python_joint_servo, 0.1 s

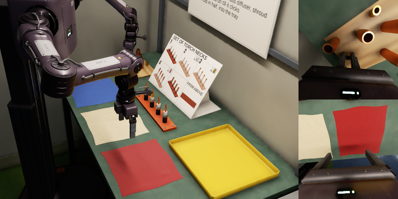R joints 78 60 -92 115 -81 -11 115, 400 -242 161, 0 0 -100, 49 -87 0, 110. L joints 76 84 -123 70 -44 14 76, 301 634 25, 0 -1 -100, -10 -99 1, 15. Torso joints 846. Base. Camera 550 -1287 970, -5 84 -54, 100 8 3
right.servo_j([1.356, 1.046, -1.598, 2.008, -1.418, -0.189, 2.012])
right.gripper.move(0.110)
left.servo_j([1.322, 1.465, -2.155, 1.214, -0.763, 0.240, 1.327])
left.gripper.move(0.015)
torso.move(0.846)
base.move(0.000, 0.000, 0.000)

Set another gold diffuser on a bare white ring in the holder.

right.servo_j([1.356, 1.047, -1.598, 2.009, -1.418, -0.190, 2.012])
left.servo_j([1.335, 1.478, -2.147, 1.226, -0.783, 0.231, 1.317])
left.gripper.move(0.013)
